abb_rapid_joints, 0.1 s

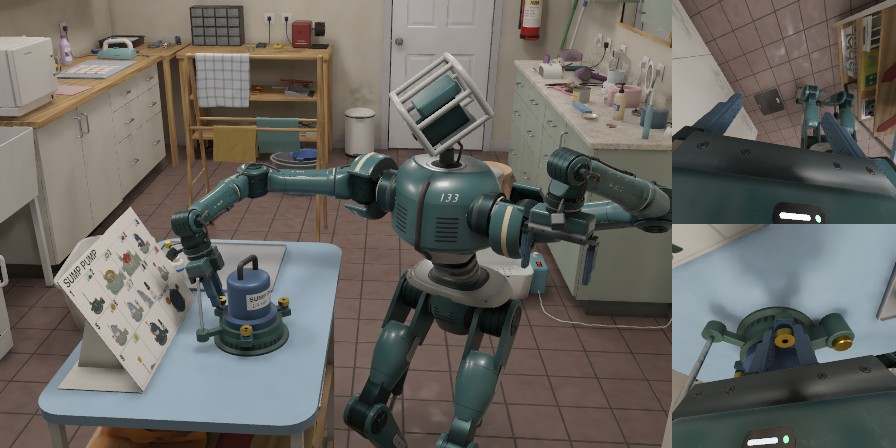R joints 95 57 -98 73 -70 91 -102, 501 -364 81, -14 27 -95, -89 -45 0, 27. L joints 168 70 -135 102 119 -115 29, 331 402 318, 0 0 -100, 0 -100 0, 110. Torso joints 323. Base. Camera 1560 784 924, -74 -55 -39, -59 80 0
T_ROB_R: MoveAbsJ [94.8,57.0,-97.5,72.5,-69.5,91.1,-101.8], vmax, fine, tool0;
T_ROB_R: g_MoveTo 26.6;
T_ROB_L: MoveAbsJ [168.2,70.1,-135.4,102.3,118.7,-115.0,28.7], vmax, fine, tool0;
T_ROB_L: g_MoveTo 110.0;
Set_torso [323.4];
Set_base [0.0,0.0,0.0];

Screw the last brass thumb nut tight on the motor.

T_ROB_R: MoveAbsJ [95.1,64.1,-97.3,82.1,-71.2,81.9,-70.5], vmax, fine, tool0;
T_ROB_R: g_MoveTo 17.6;
T_ROB_L: MoveAbsJ [168.2,70.0,-135.3,102.2,118.8,-115.0,28.7], vmax, fine, tool0;
